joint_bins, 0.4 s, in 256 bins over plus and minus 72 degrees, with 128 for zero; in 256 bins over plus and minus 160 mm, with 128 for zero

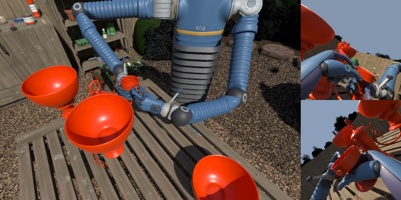R joints 107 83 -141 130 107 37 53, 568 -305 156, 41 91 0, 91 -41 1, 27, tips 15 4 145, 22 51 142, 6 43 138, -11 56 139. L joints 43 3 -45 86 120 -51 -6, 599 -298 191, -70 -71 -6, -62 65 -43, 9, tips 23 -22 145, 23 -61 143, 5 -31 67, -8 -29 61. Torso joints 322. Camera 1110 -133 651, -70 -14 -70, -17 99 -3

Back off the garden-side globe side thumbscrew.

128 128 128 128 128 128 128 27 128 128 128 128 128 128 128 128 128 128 128 128 133 121 128 111 162 102 44 20 128 128 128 128 128 128 128 128 128 128 128 128 128
